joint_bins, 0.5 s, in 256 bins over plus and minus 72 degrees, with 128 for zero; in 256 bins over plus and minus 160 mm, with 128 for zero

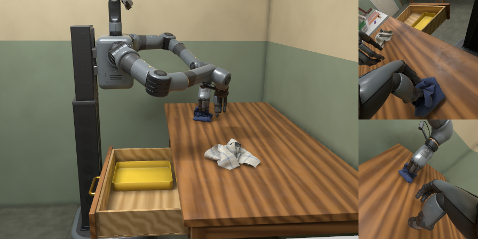R joints 36 67 -39 112 94 -60 -33, 538 -179 909, 0 2 -100, 30 95 2, 53, tips 17 12 123, 27 81 125, 6 82 124, -16 81 121. L joints 83 50 -91 105 102 -54 -38, 505 40 868, 5 28 -96, 22 93 28, 1, tips 15 -35 123, 24 -52 125, 6 -53 125, -13 -48 121. Torso joints 647. Base. Camera 91 -1836 1376, 15 95 -29, 99 -15 1

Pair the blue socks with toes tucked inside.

128 128 128 128 128 128 128 141 128 128 128 128 128 128 128 128 128 128 128 128 128 121 125 124 122 128 133 0 128 128 128 128 128 128 128 128 128 128 128 128 128 128 128 128
